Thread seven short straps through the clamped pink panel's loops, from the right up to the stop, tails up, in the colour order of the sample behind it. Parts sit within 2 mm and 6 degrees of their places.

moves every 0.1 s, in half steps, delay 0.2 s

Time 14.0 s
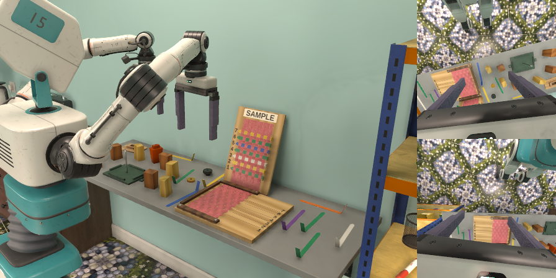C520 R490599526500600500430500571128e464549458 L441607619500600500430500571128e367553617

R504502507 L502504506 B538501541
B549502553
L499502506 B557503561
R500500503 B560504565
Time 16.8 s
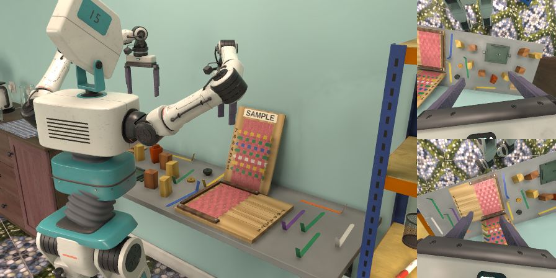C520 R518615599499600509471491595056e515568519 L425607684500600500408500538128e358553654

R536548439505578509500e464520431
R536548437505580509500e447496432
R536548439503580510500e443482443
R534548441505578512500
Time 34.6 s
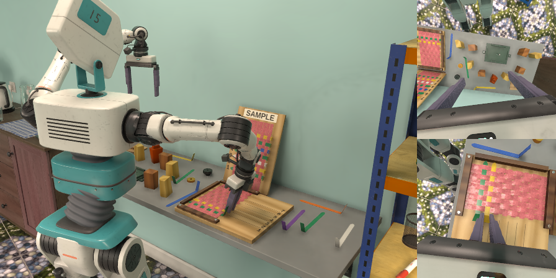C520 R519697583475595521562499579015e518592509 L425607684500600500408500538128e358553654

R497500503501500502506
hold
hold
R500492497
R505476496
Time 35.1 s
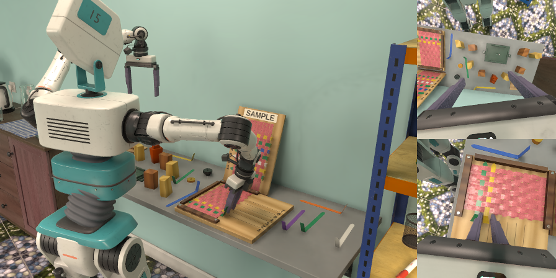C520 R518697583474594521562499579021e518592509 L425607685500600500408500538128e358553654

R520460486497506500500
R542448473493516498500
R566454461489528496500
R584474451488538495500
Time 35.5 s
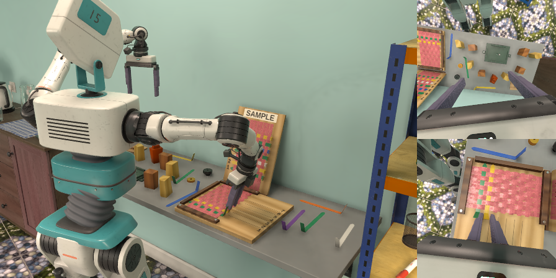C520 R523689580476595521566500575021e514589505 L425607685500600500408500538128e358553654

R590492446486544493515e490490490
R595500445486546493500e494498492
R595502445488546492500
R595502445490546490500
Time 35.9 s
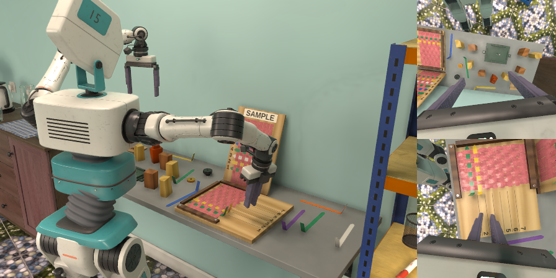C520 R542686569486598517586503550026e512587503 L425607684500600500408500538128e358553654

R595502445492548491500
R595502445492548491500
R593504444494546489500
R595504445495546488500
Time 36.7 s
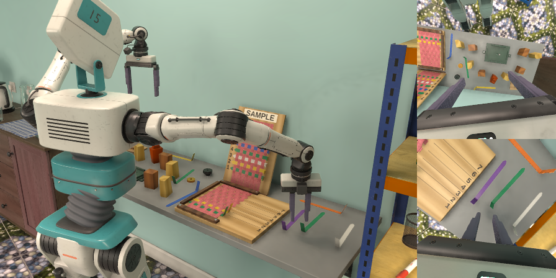C520 R584687544510599510598492481036e516588508 L425607684500600500408500538128e358553654

R589502447500544487500
R581504454503540487500
R560508466502530490500
R533516480501516494500
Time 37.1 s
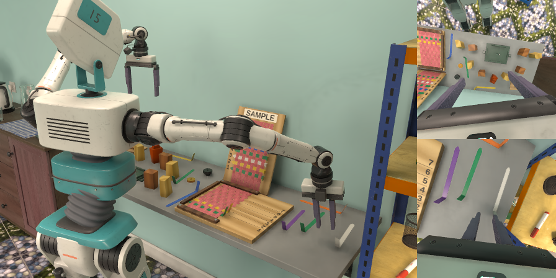C520 R603687533521598506585485450036e520595513 L425607684500600500408500538128e358553654

R514516491499506496500
hold
hold
hold
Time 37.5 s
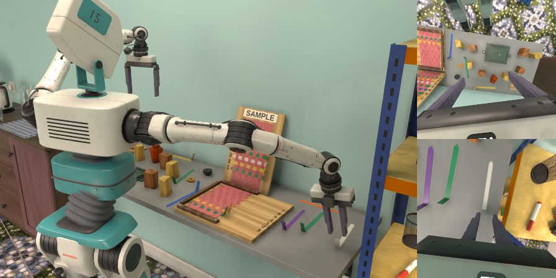C520 R607690530524597504580483443036e522598516 L425607684500600500408500538128e358553654

R501514502
R503528503
R502540506
R504546505500502500500
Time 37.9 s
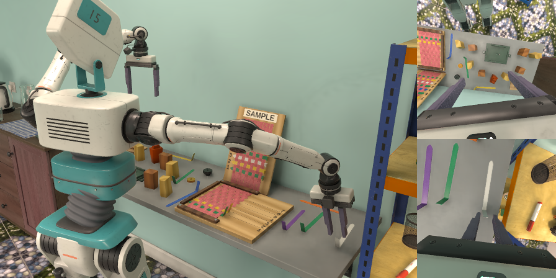C520 R607693531524597504581483443036e523599517 L425607684500600500408500538128e358553654

R503540503
R501526502500500500474
R501514502
R500508500
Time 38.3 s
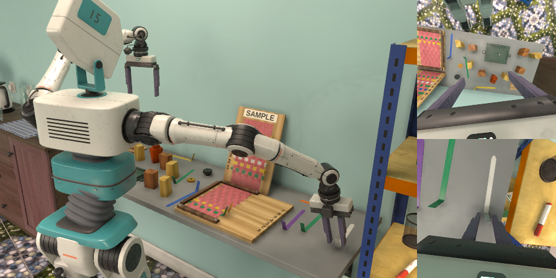C520 R608701531524597504580483443036e524603521 L425607684500600500408500538128e358553654

R500504500
hold
hold
R500502500500500500495
R500502500500500500504
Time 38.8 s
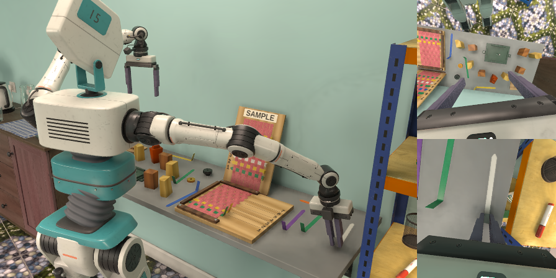C520 R608702531524597504580483443015e525604521 L425607684500600500408500538128e358553654

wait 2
R500484500
R497464503498498501500
R484438508498484504500
R466426518498466507500
R445440530498446510500
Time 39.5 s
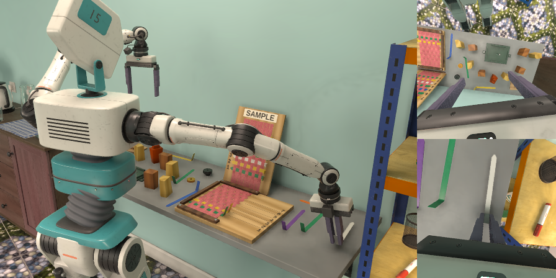C520 R607697532523597504582483445015e523600518 L425607684500600500408500538128e358553654

R431466539497430513500
R426486543497424513500e485488476
R423496542497424513500e485494479
R422500541497424513500
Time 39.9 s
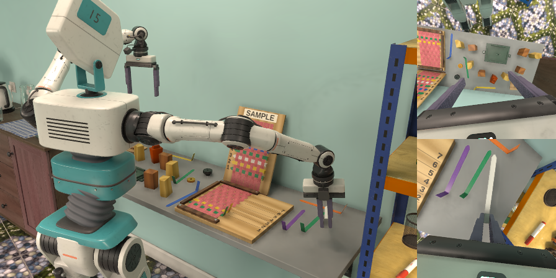C520 R595686539514599510598488485015e518593510 L425607684500600500408500538128e358553654

R422502541499426511500
R425502541499426511500
R427504540500426510500
R432520538502434509500
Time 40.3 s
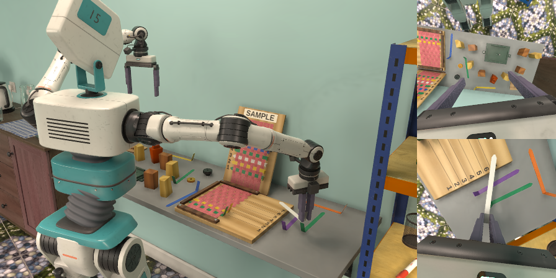C520 R578686548500599511591496541015e516591508 L425607684500600500408500538128e358553654

R443532531502448509500
R464536519501470504500
R484530508501488502500
hold
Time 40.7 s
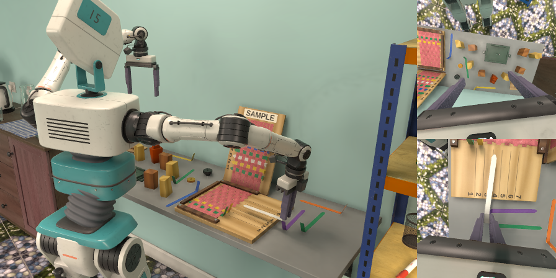C520 R565690555489599509564500577015e517592509 L425607684500600500408500538128e358553653

R500504500
hold
hold
R492506509499502498500
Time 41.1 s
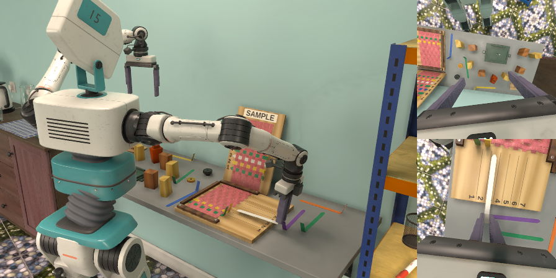C520 R564693556488599510562500578015e518593509 L425607684500600500408500538128e358553654

R481512518
R474514524499502498500
R467520530497502500500
R466522534
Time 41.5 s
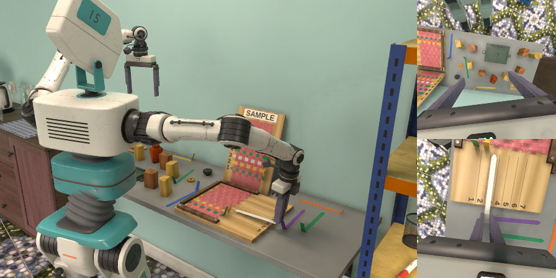C520 R560694558490599508564500577015e517592509 L425607684500600500408500538128e358553654

R469518531
R465506529
R460496530e498504494
R452498537
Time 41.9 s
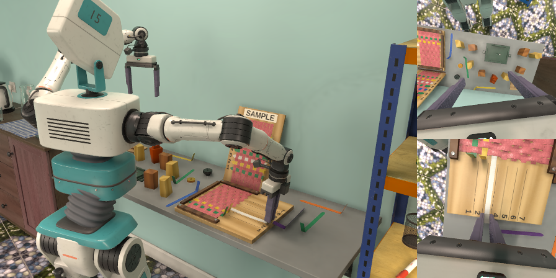C520 R553697565490599507564501577015e518592510 L426607684500600500408500538128e358553654

R444502546503500503500
R437504549
R434502552503500503500
R434500552
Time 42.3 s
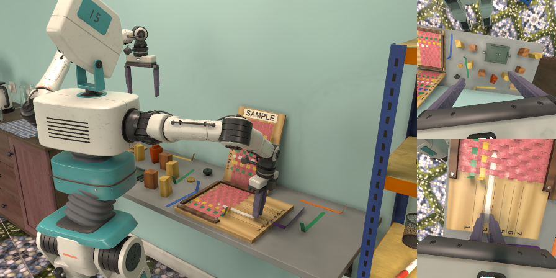C520 R541697574489599508564501577015e519593510 L425607684500600500408500538128e358553654

R435500553503500503500
R451500541
R463502531
R475500520
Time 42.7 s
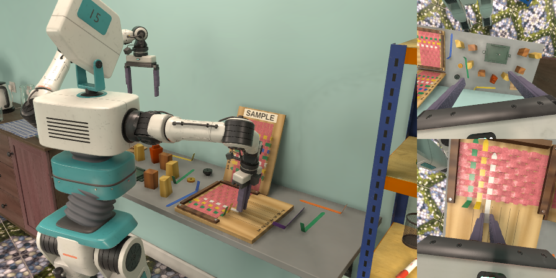C520 R528697585488599509564500577015e521596514 L425607685500600500408500538128e358553654

R480500514
R491500508
R497500503
hold
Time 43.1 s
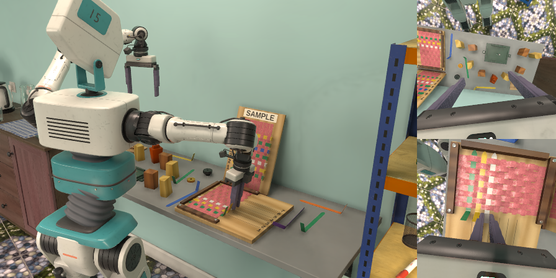C520 R524697588489599509564500577015e522597515 L425607684500600500408500538128e358553654

hold
R497500503501500502510
R497500503501500502506
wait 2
R502490499
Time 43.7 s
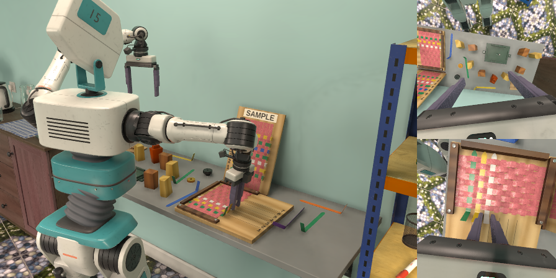C520 R524697589488599509564500577025e522597516 L425607684500600500408500538128e358553654

R503474497
R520458489499512498500
R545448473496532498500
R571456460496550498500
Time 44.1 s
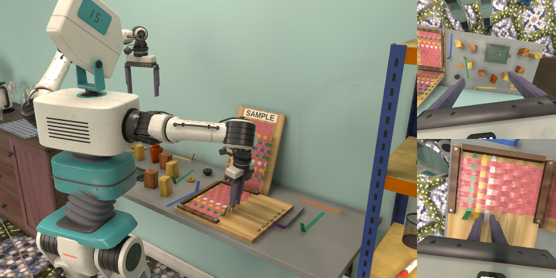C520 R525692587489599510567500574021e521595513 L425607685500600500408500538128e358553654

R587478451497564497500e479484471
R594496448497572497513
R596504447499574498500
R596504447500572497500
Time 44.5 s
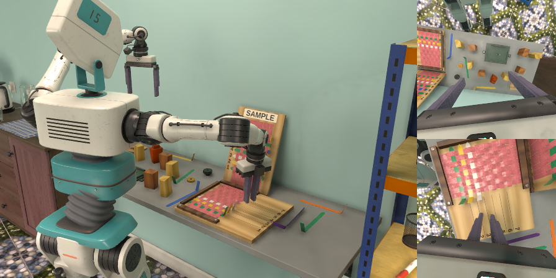C520 R543686577495599511593501537021e516591507 L425607684500600500408500538128e358553654

R595504445500572497500
R595506445502574496500
R596506447505574496500
R593506449506568498500e508514506
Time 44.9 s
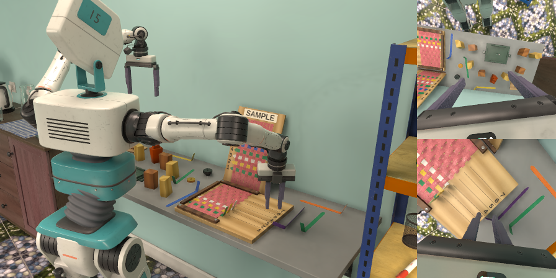C520 R564687565503599512598499482034e515590507 L425607684500600500408500538128e358553654

R584506454506562498500
R563510466503548497500
R535518479502526499500
R514518491500510497500
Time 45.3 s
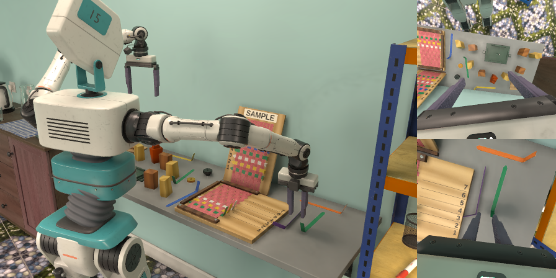C520 R582689556510599514580501440034e517592509 L425607684500600500408500538128e358553654

hold
hold
R500498500500500500500
hold
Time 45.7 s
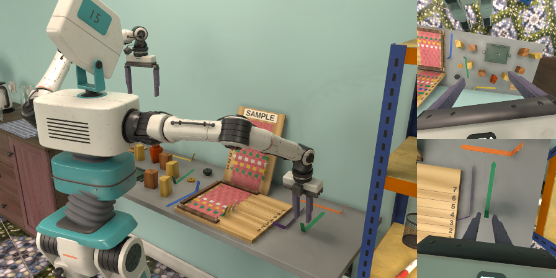C520 R583691554511598513577500436034e518593509 L425607684500600500408500538128e358553654

hold
R500514503
R503528503
R503540503
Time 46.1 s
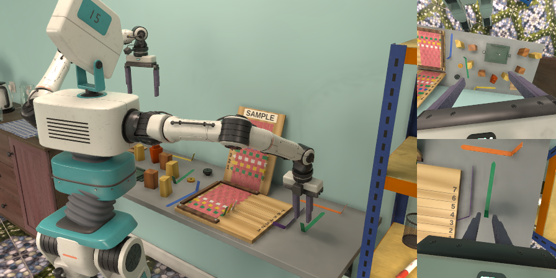C520 R583692555511598513577500436034e518593510 L425607684500600500408500538128e358553654

R504546502
R503540503500502500500
R503526503500502500476
R500514500
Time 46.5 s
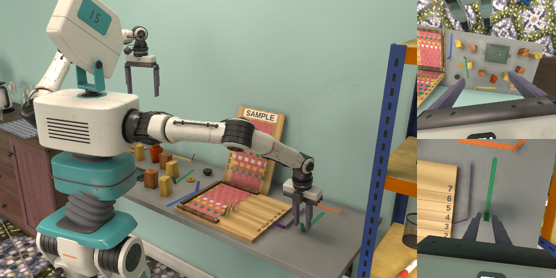C520 R584701555511598513577500436034e521596513 L425607684500600500408500538128e358553654

R500508500
hold
hold
hold
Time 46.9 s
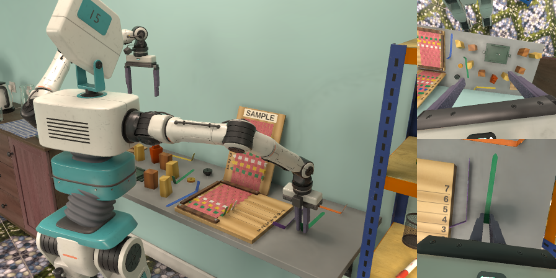C520 R584703555511599513577500436015e521597514 L425607684500600500408500538128e358553654

R500500500500500500495
R500500500500500500504
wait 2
R500486500
R498468501500494500500
R493458504500472500500
R484458506500450500500
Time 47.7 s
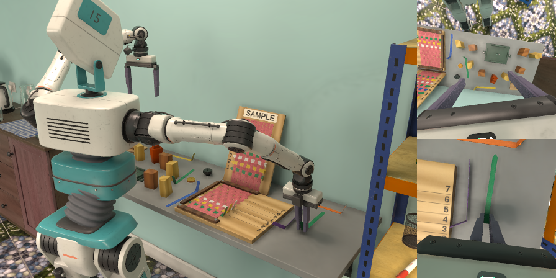C520 R584700556511599513578500437015e520596513 L425607684500600500408500538128e358553654

R478472508500436500500
R476486509500430500500
R478496511500428500500e502512499
R476498509499426498500
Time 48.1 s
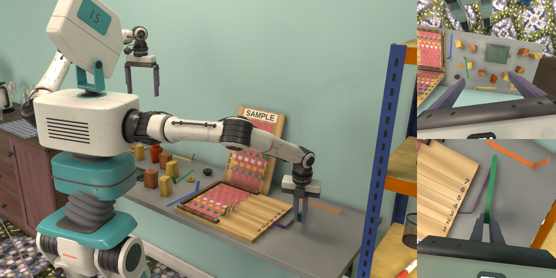C520 R580693557504599517597499477015e519594511 L425607684500600500408500538128e358553654

R476498509497426500500
R477498506497428500500
R478498508498428501500
R478498508498428501500
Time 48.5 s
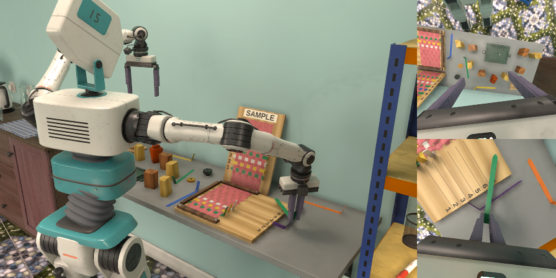C520 R575693559496599515595499531015e520596511 L425607684500600500408500538128e358553654

R479498507498436501500
R479500507498446501500
R482506507500464500500
R487512506499480498500
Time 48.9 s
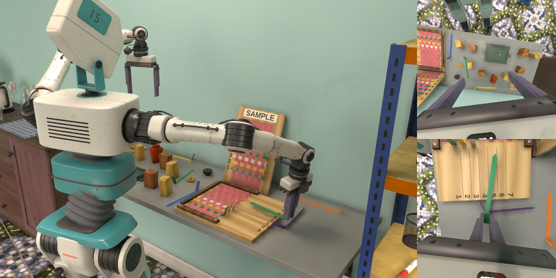C520 R570692561489599511570500572015e521597513 L425607684500600500408500538128e358553654

R493510504
hold
hold
hold
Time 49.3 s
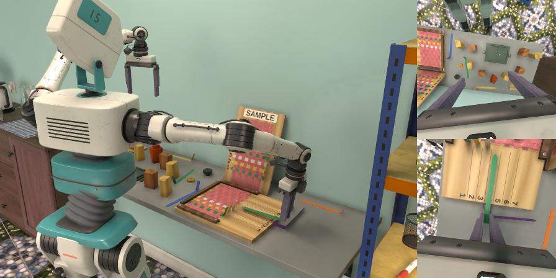C520 R568694561489599509563500578015e521598514 L425607684500600500408500538128e358553654

R492506509
R481512518
R472514523499500498500
R468512524499500496500
R466506528500500497500
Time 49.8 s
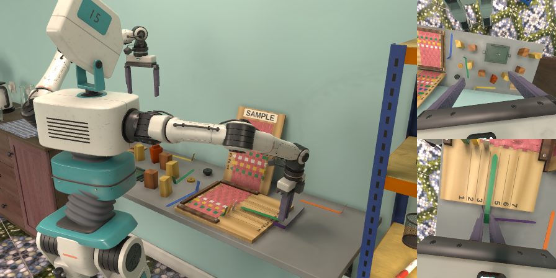C520 R566696564489599509563500578015e521597514 L425607684500600500408500538128e358553654

R465502529
R465500529
R462500529
R452500537501500502500e501506502
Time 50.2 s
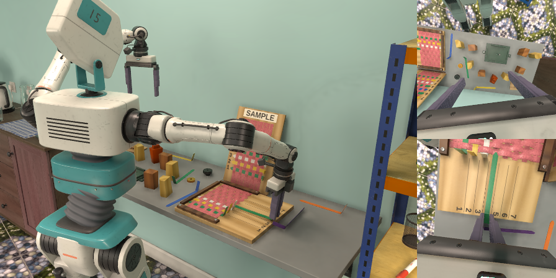C520 R558697570491599508563499578015e521597513 L425607684500600500408500538128e358553654

R444502546503500503500e503510503
R438502551503500503500
R434502552501500504500
R434502552
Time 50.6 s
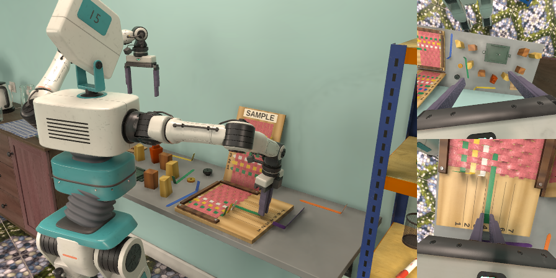C520 R547697579489599509563499578015e521598514 L425607684500600500408500538128e358553654

R440502550501500502500
R449500539
R462500529
R474500522
